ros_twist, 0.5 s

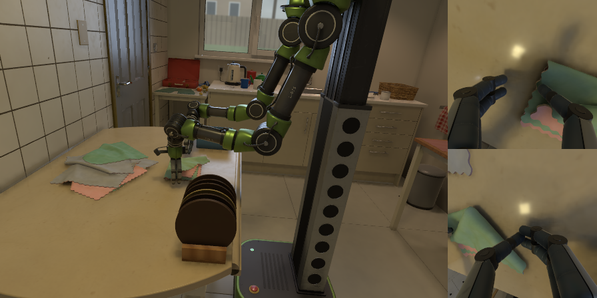R 541 -184 808, 3 37 -93, -8 -93 -37, 0, tips 0 -5 145, 12 3 146, -12 4 146. L 534 107 802, -5 18 -98, 30 -93 -19, 50, tips 0 34 145, 12 -33 147, -12 -33 147. Base. Camera 305 1119 1342, 3 -93 -36, -100 -6 6

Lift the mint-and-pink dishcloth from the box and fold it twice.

right_twist: {linear: {x: 0.000, y: -0.001, z: -0.004}, angular: {x: 0.00, y: 0.00, z: 0.00}}
right_gripper: {position: 0.000}
right_thumb: {thumb_x: 0.000, thumb_y: -0.002, thumb_z: -0.002}
right_index: {index_x: 0.000, index_y: -0.002, index_z: 0.002}
right_middle: {middle_x: 0.000, middle_y: -0.002, middle_z: 0.000}
left_twist: {linear: {x: 0.001, y: 0.003, z: 0.000}, angular: {x: 0.00, y: 0.00, z: 0.00}}
left_gripper: {position: 0.050}
left_thumb: {thumb_x: 0.000, thumb_y: 0.000, thumb_z: 0.000}
left_index: {index_x: 0.000, index_y: 0.000, index_z: 0.000}
left_middle: {middle_x: 0.000, middle_y: 0.000, middle_z: 0.000}
cmd_vel: {linear: {x: 0.000, y: 0.000}, angular: {z: 0.000}}
